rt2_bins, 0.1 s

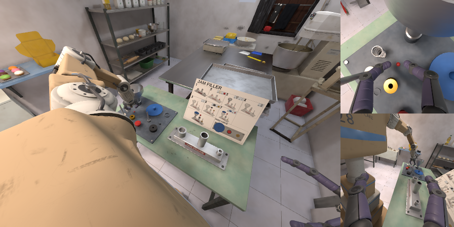R 348 -71 1096, -50 85 -14, 84 52 16, 126, tips 0 -74 146, 0 74 147. L 205 736 842, 13 45 -88, 96 -27 0, 28, tips 0 23 146, 0 -22 147. Base. Head 54 47. Camera 64 67 1438, 41 55 -73, 80 -59 0

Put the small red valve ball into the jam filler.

0 128 128 128 128 128 128 0 128 128 128 128 128 128 129 128 123 128 128 128 198 128 128 128 128 128 128 128 128 128 128 128
